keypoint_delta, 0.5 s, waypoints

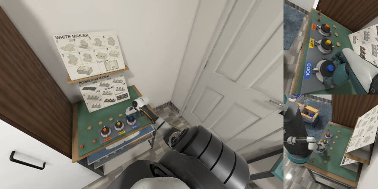R -93 697 462, 1 100 -1, -100 1 -1, 35, tips 14 12 124, 15 80 125, 7 43 69, -10 40 62, -21 40 56. Base. Head -43 42. Camera 753, 0 67 74, 100 0 0

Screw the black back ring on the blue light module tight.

R501501500463500465534499537t502514499i501484498m500501495r500501496l500501496 B500500500
